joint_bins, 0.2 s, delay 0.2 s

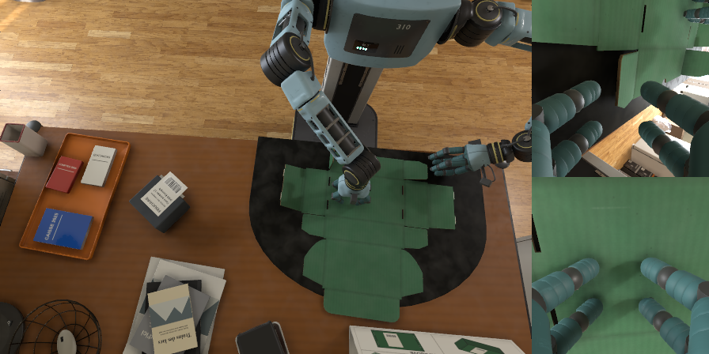R joints 113 8 -130 77 -52 59 141, 520 -27 23, 0 9 -100, 1 100 9, 31, tips 18 -24 131, 19 23 131, -19 23 131, -19 -23 131. L joints 81 89 -99 116 -42 52 -82, 396 224 44, 10 -80 -59, 8 -59 81, 29, tips 19 23 131, 19 -23 131, -19 -23 131, -19 23 131. Torso joints 588. Base. Camera 835 -219 980, -34 -6 -94, -13 99 -2

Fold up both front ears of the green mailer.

128 128 128 128 128 128 128 66 128 128 128 128 128 128 128 128 128 128 127 128 126 122 128 132 130 119 131 68 128 128 128 128 128 128 128 128 128 128 128 128 128 128 128 128
